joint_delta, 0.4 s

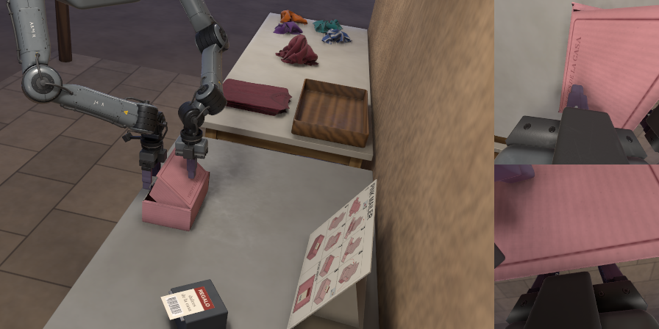R joints 23 16 -66 78 -58 -58 90, 321 -42 99, 2 1 -100, 47 -88 0, 70. L joints 35 12 -68 68 -64 -53 59, 415 47 129, 7 3 -100, -88 -47 -8, 0. Torso joints 687. Base. Camera 1333 -995 1013, -48 71 -51, 78 62 12

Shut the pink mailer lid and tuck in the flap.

R498499521518464486521500 L490494485488529505485501 B500500500
